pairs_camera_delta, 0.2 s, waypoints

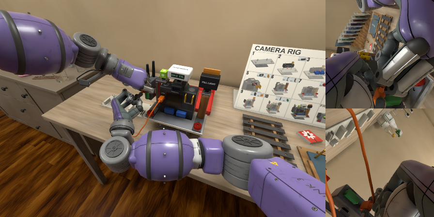R -81 -50 479, 56 -69 46, -81 -34 47, 0, tips 21 44 80, 18 45 124, 6 44 74, -10 40 66. L -65 -68 512, 32 24 92, -88 -28 38, 5, tips 18 -33 106, 18 -61 108, 6 -45 63, -10 -43 56. Base. Head 0 40. Camera 438, 0 -77 -64

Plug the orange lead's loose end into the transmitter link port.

R: position x=+5 y=-7 z=+6 rotation rx=-1.0 ry=+0.1 rz=+1.4 thumb thumb_x=+0 thumb_y=+0 thumb_z=+0 index index_x=-1 index_y=+5 index_z=+1 middle middle_x=+0 middle_y=+0 middle_z=+0 ring ring_x=+0 ring_y=+0 ring_z=+0 | L: position x=+1 y=-2 z=+0 rotation rx=-1.0 ry=-0.3 rz=+1.1 grip=-5 thumb thumb_x=-1 thumb_y=-6 thumb_z=-3 index index_x=+2 index_y=+8 index_z=-4 middle middle_x=+0 middle_y=+0 middle_z=+0 ring ring_x=+0 ring_y=+1 ring_z=+0 | base forward=+0 left=+0 turn_left=+0.0
